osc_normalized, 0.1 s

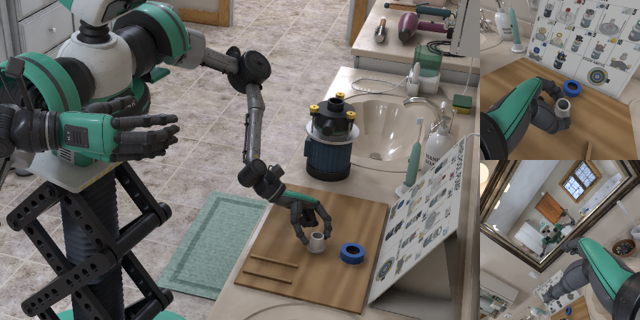R 426 -334 585, 31 95 -4, 95 -31 6, 96, tips 15 -12 123, 21 106 124, 4 106 125, -13 107 122, -28 104 102. L 531 189 50, 60 -38 -71, -55 -84 -1, 45, tips 15 -16 124, 23 -76 125, 6 -76 125, -10 -41 66, -22 -40 59. Base. Camera 1015 -1106 1077, -41 75 -51, 87 50 4

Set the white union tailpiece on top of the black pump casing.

[0.000, 0.000, 0.000, 0.000, 0.000, 0.000, -1.00, 0.000, 0.000, 0.000, 0.000, 0.000, 0.000, 0.000, 0.000, 0.000, 0.000, 0.000, 0.000, 0.000, 0.000, 0.000, 0.000, 0.000, 0.000, 0.000, 0.000, 0.000, 0.18, -0.001, -0.032, 0.000, 0.000, 0.025, 0.000, 0.000, 0.032, 0.005, 0.000, 0.000, 0.000, 0.000, 0.000, 0.000, 0.000, 0.000, 0.000]
